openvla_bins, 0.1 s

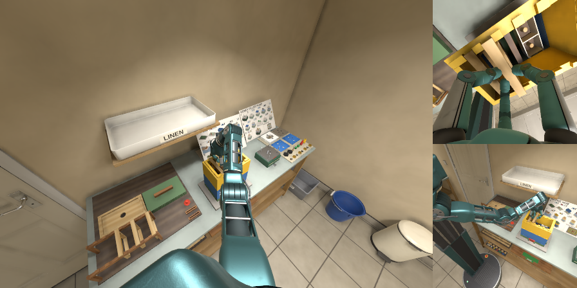R 25 97 801, 8 71 70, 90 24 -36, 18, tips 0 -15 151, 20 11 153, -12 7 151. Base. Head 55 42. Camera 1741, 0 -74 -67

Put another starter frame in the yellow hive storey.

128 129 129 128 127 128 6 128 128 128 128 128 128 128 128 128 128 128 128 128 128
